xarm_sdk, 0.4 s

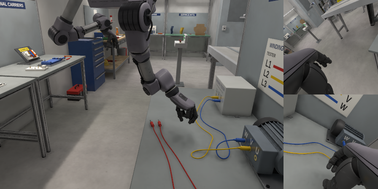R -26 -380 934, 7 -4 -100, 11 -99 5, 25, tips 15 27 124, 22 67 125, 5 67 125, -11 40 66, -27 38 59. L 347 330 1164, 0 0 -100, -100 0 0, 96, tips 15 12 123, 26 -105 124, 5 -106 125, -16 -106 122, -40 -102 103. Base. Camera -858 -628 1371, 81 47 -35, 51 -86 1
right.set_servo_cartesian([-25.8, -380.3, 934.2, 177.0, -3.5, 6.6])
right.set_gripper_position(217)
right.move_thumb(14.9, 27.2, 123.8)
right.move_index(22.2, 66.7, 125.1)
right.move_middle(5.0, 66.8, 124.7)
right.move_ring(-11.3, 39.9, 65.8)
right.move_little(-27.1, 37.7, 59.1)
left.set_servo_cartesian([347.2, 329.9, 1163.8, -180.0, 0.0, -90.0])
left.set_gripper_position(850)
left.move_thumb(15.0, 12.0, 123.1)
left.move_index(25.9, -105.4, 124.4)
left.move_middle(5.0, -106.2, 125.3)
left.move_ring(-16.1, -106.3, 121.7)
left.move_little(-39.7, -102.0, 103.2)
base.move(0.0, 0.0, 0.0)

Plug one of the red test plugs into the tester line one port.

right.set_servo_cartesian([-23.8, -340.6, 925.2, 178.1, -4.0, 15.6])
right.set_gripper_position(220)
right.move_thumb(14.7, 26.6, 123.6)
right.move_index(21.8, 66.7, 125.1)
right.move_middle(5.0, 67.1, 124.7)
right.move_ring(-11.5, 39.7, 65.2)
right.move_little(-27.1, 37.7, 58.8)
left.set_servo_cartesian([347.1, 329.9, 1163.8, -180.0, 0.0, -90.0])
base.move(0.0, -0.1, 0.0)
